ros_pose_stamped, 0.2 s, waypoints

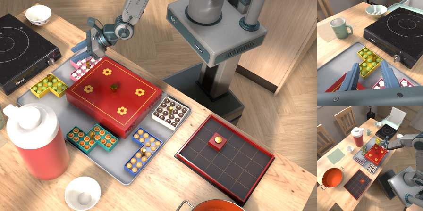R 654 -16 183, 77 -33 -55, -38 -93 3, 40. Camera 917 879 1153, -35 -46 -82, -85 53 7
pose: {position: {x: 0.6543, y: -0.0163, z: 0.1833}, orientation: {x: 0.865, y: -0.162, z: 0.463, w: 0.104}}
gripper: {position: 0.0402}

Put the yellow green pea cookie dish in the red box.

pose: {position: {x: 0.6830, y: -0.0351, z: 0.1453}, orientation: {x: 0.867, y: -0.161, z: 0.462, w: 0.097}}
